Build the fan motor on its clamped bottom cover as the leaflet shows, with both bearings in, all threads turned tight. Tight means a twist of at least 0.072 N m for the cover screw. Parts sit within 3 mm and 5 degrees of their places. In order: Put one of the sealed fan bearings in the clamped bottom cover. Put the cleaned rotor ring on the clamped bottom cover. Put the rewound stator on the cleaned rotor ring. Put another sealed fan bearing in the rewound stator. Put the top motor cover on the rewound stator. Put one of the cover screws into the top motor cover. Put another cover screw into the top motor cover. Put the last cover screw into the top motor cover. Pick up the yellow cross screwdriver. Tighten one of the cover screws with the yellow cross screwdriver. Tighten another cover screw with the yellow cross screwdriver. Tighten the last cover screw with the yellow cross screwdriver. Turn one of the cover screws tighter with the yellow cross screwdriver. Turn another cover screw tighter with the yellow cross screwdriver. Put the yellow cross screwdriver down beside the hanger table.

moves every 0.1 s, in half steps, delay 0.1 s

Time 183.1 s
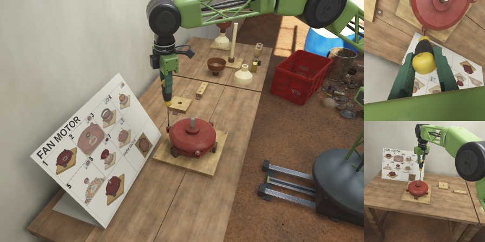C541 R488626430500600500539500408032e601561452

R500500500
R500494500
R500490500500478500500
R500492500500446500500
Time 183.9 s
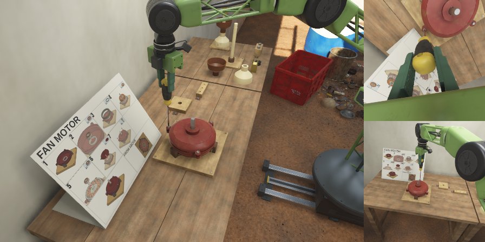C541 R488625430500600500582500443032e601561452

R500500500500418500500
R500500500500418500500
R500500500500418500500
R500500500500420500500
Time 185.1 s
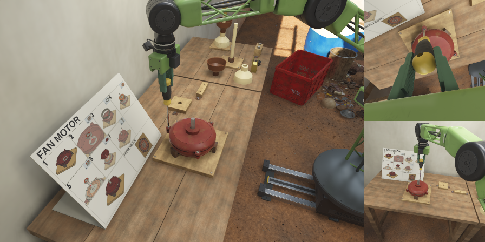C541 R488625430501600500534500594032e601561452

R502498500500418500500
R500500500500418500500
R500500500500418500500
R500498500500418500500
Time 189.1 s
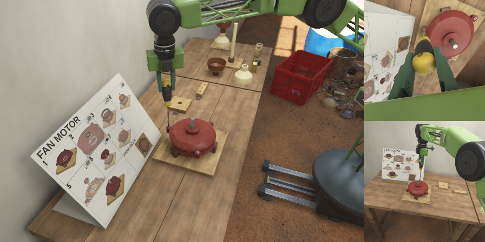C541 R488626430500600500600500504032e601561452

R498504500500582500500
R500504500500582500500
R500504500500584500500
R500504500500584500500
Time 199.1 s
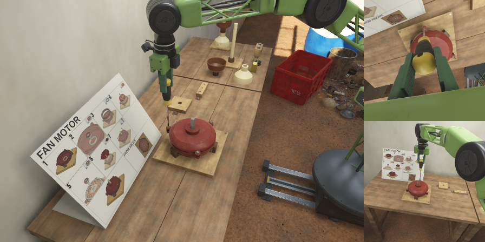C541 R488626430500600500535500594032e601561452

R500500500500418500500
R500500500500418500500
R500500500500418500500
R500498500500418500500
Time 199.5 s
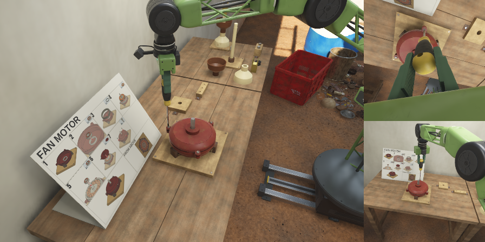C541 R488626430500600500474500597032e601561452

R500498500500418500500
R500500500500420500500
R500500500500420500500
R500500500500418500500
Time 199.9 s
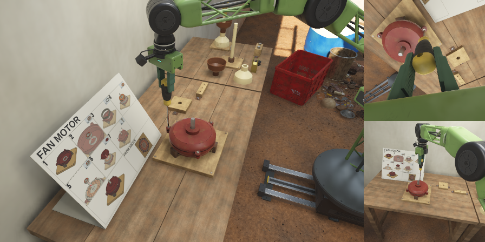C541 R488626430500600500419500559032e601561452

R500500500500418500500
R500500500500418500500
R500500500500418500500
R500498500500418500500
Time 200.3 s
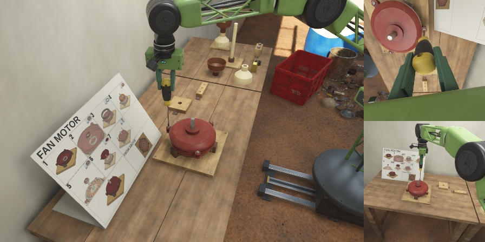C541 R488626430500600500400500502032e601561452

R500502500500428500500
R500508500500458500500
R500512500500496500500
R500508500500540500500
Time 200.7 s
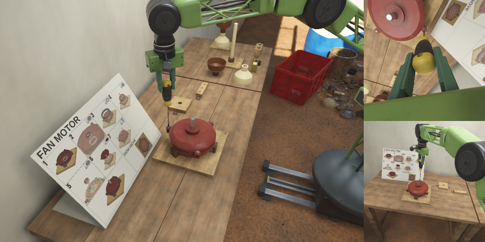C541 R488627430500600500408500462032e601561452

R500506500500570500500
R500506500500582500500
R500506500500584500500
R500506500500584500500
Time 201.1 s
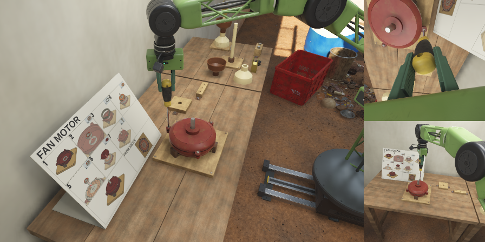C541 R488627430500600500400500502032e601561452

R500506500500584500500
R500506500500584500500
R498506500500584500500
R498506500500584500500
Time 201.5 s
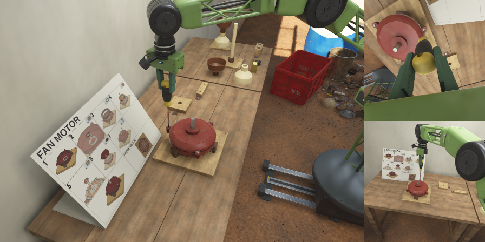C541 R488627430500600500424500565032e601561452

R500506500500584500500
R500506500500584500500
R500506500500584500500
R500506500500584500500
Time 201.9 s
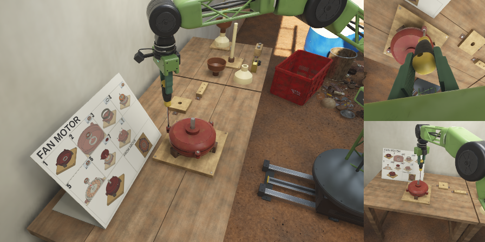C541 R488627430500600500475500597032e601561452

R500506500500584500500
R498506500500584498500
R498506500500584498500
R500506500500584500500
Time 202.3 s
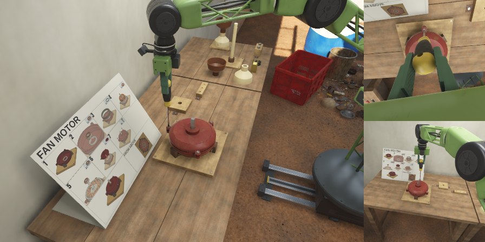C541 R488627430500600500528500596032e601561452

R500506500502584500500
R500506498500584500500
R500506500500584500500
R500506500500586500500
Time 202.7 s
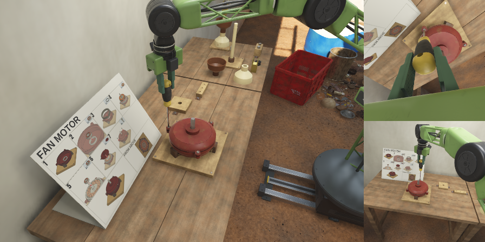C541 R488627430501600500578500563032e601561452

R498506500500586500500
R500506500500584500500
R500506500500584500500
R500506500500584500500
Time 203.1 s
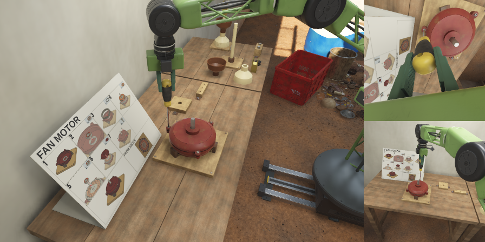C541 R488627430500600500600500498032e601561452

R500506500500584500500
R500506500500584500500
R498506500500584500500
R498506500500584500500
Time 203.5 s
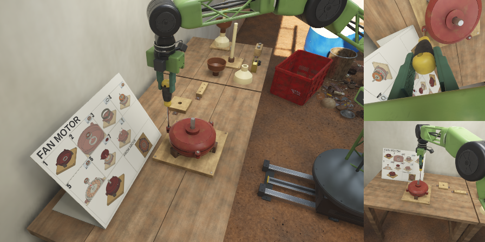C541 R488627430500600500581500441032e601560452

R500506500500584500500
R500506500500568500500
R500506500500536500500
hold
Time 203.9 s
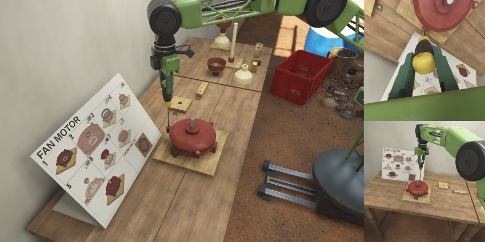C541 R488627430500600500541500409032e602560452

hold
R498498500
R498492500500496500500
R500492500500468500500
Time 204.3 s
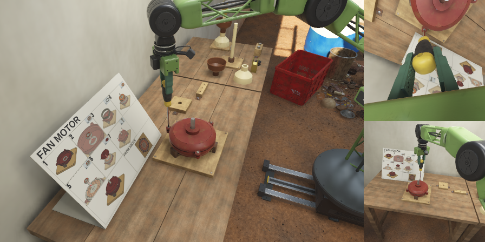C541 R488627430500600500539500408032e601561452

R502494500500436500500
R500500498500420500500
R500500500500418500500
R500500500500418500500
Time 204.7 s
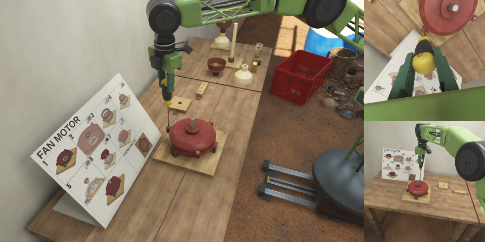C541 R488626430500600500577500436032e601561452

R500500500500418500500
R500500500500418500500
R500500500500418500500
R500498500500418500500
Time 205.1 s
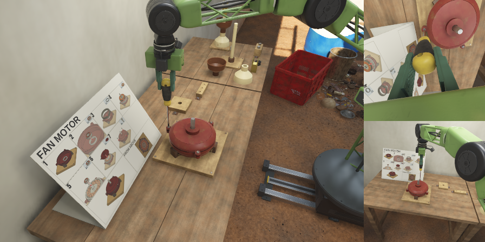C541 R488626430500600500600500491032e601561452

R500500500500418500500
R500500500500420500500
R500500500500420500500
R500500500500418500500
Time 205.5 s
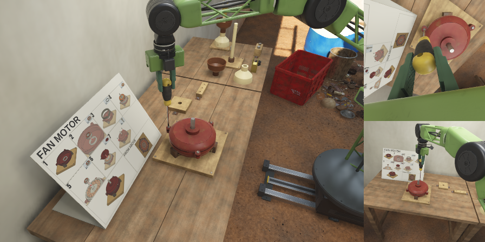C541 R488626430500600500587500550032e601561451

R500498500500418500500
R500498500500418500500
R500500500500418500500
R500500500500418500500
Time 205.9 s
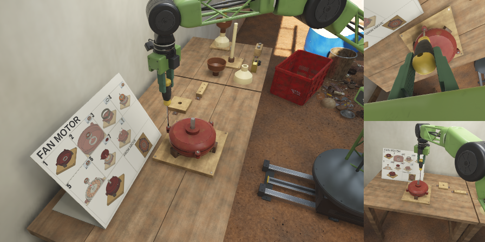C541 R488626430500600500542500591032e601561451

R500500500500418500500
R500500500500418500500
R500500500500418500500
R500498500500418500500
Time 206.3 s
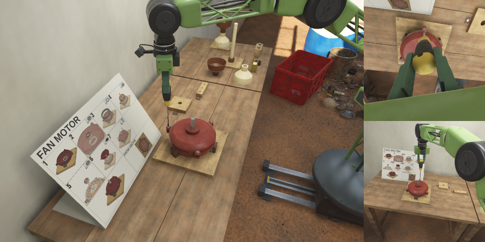C541 R488626430500600500483500598032e601561451

R500500500500418500500
R500500500500418500500
R500500500500418500500
R500500500500418500500
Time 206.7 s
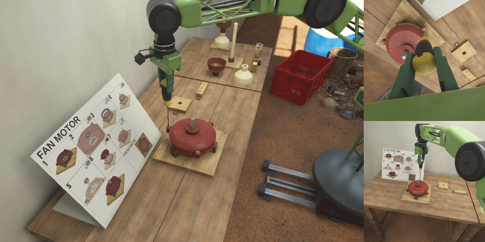C541 R488626430500600500429500571032e601561451

R500498500500418500500
R500498500500418500500
R500500500500418500500
R500500500500418500500
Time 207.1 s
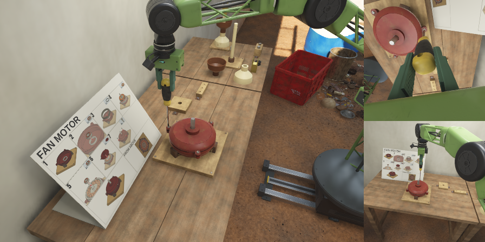C541 R488626430500600500401500517032e601561451

R500500500500418500500
R500502500500428500500
R500508500500460500500
R500512500500498500500
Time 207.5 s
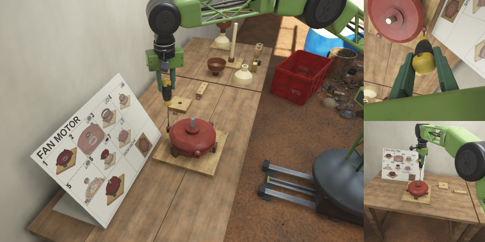C541 R488626430500600500406500467032e601561451

R500510500500538500500
R500506500500568500500
R500506500500582500500
R500506500500584500500
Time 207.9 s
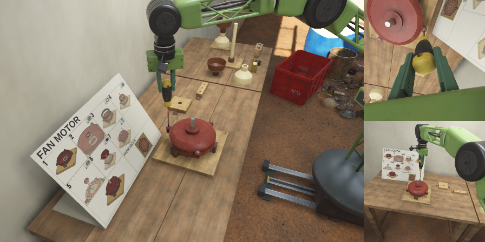C541 R488627430500600500401500487032e601561451

R500506500500584500500
R500506500500584500500
R500506500500584500500
R500506500500584500500
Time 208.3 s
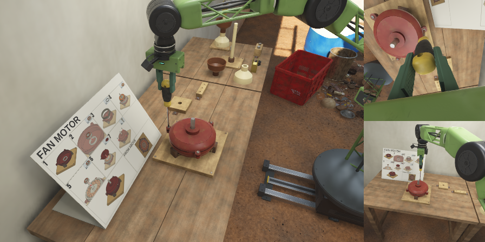C541 R488627430500600500411500546032e601561451

R498506500500584500500
R500506500500584500500
R500506500500584500500
R500506500500584500500
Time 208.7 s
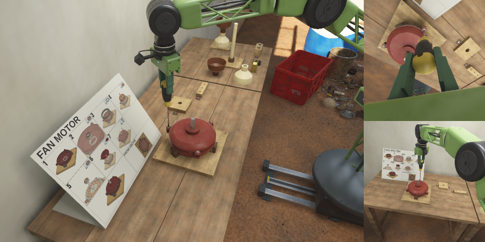C541 R488627430500600500454500589032e601561451

R498506500500584500500
R498506500500584500500
R500506500500584500500
R500506500500584500500
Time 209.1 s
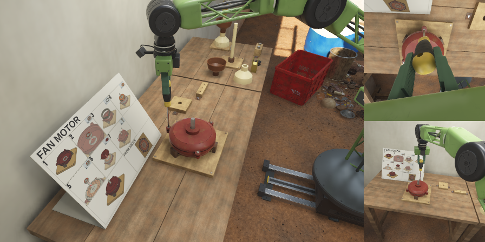C541 R488627430500600500513500599032e601561451

R500506500500584500500
R498506500500584500500
R500506500500584500500
R500506500500584500500
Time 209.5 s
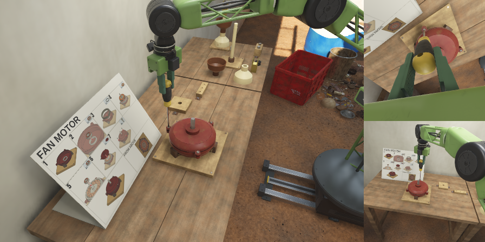C541 R488627430500600500573500568032e601561452

R500506500500584500500
R498506500500584500500
R498506500500586500500
R500506500500586500500
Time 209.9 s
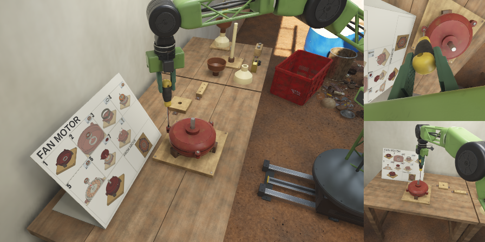C541 R488627430500600500599500514032e601561452

R500506500500584500500
R500506500500584500500
R498506500500584500500
R500506500500584500500
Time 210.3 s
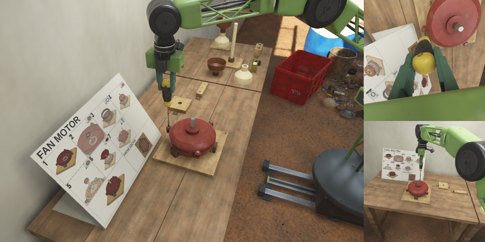C541 R488627430500600500589500454032e601561452

R498506500500584500500
R500506500500584500500
R498506500500568500500
R500506500500536500500
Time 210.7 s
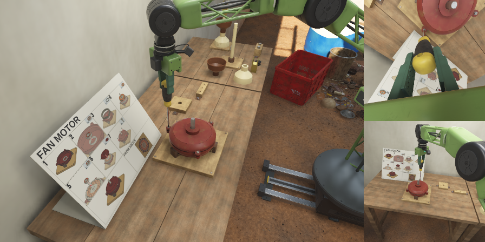C541 R488627430500600499547500412032e601560452

hold
hold
hold
R498498500
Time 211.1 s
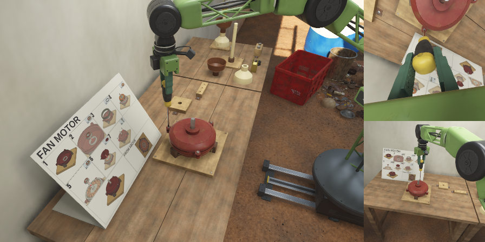C541 R488627430500600500539500408032e601560452

R500492500500496500500
R500492500500468500500
R500494500500436500500
R498502500500422500500
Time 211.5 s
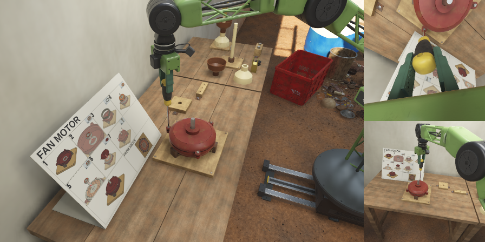C541 R488626430500600500554500416032e601560452

R500500500500418500500
R502498500500418500500
R500500498500418500500
R500500500500418500500
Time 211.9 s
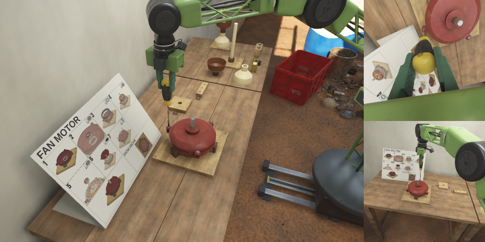C541 R488626430500600500595500469032e601561452

R500498500500418500500
R500498500500418500500
R500500500500418500500
R500500500500418500500
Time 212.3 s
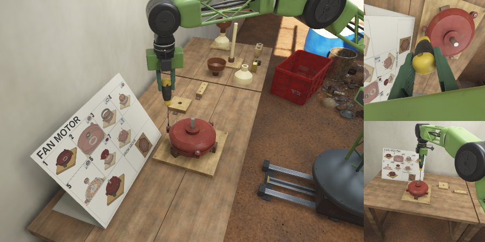C541 R488626430500600500598500521032e601561451

R500498500500418500500
R500500500500418500500
R500500500500418500500
R500500500500420500500
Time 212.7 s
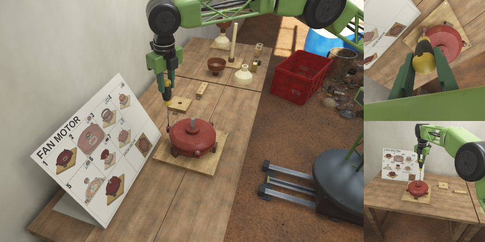C541 R488626430500600500562500579032e601561451

R500500500500420500500
R500500500500418500500
R500498500500418500500
R500500500500418498500
